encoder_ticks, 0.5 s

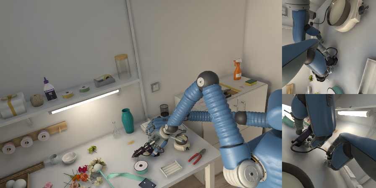R joints 71 -4 110 60 65 28 166, 812 350 42, 37 41 -84, 29 81 52, 28, tips 26 47 198, 37 100 200, 7 103 199, -22 97 194. L joints 145 -10 -14 120 -13 14 -30, 663 427 37, 13 61 -78, -87 45 21, 31, tips 27 -47 197, 37 -106 200, 7 -103 199, -22 -100 193. Torso joints 59. Camera -441 898 1082, 84 -34 -43, -44 -89 -15
2858,2002,3300,2729,2790,2371,3937,28,26,47,198,37,100,200,7,103,199,-22,97,194,3695,1931,1892,3413,1906,2207,1710,31,27,-47,197,37,-106,200,7,-103,199,-22,-100,193,59

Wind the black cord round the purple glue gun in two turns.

2858,2003,3300,2730,2790,2372,3938,13,27,82,186,37,79,193,7,90,194,-22,97,194,3694,1931,1894,3413,1904,2205,1710,42,27,-41,198,37,-109,200,7,-108,199,-22,-115,193,59
